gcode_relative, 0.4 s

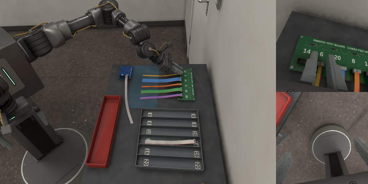R 457 16 226, 0 0 -100, 0 -100 0, 110. L 524 718 41, 61 50 -61, 64 -77 1, 17. Camera 992 66 774, -53 41 -74, 69 71 -10

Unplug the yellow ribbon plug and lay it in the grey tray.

T1 G91 G1 X0.0 Y0.1 Z0.0
T2 G91 G1 X-0.2 Y-0.4 Z-5.9
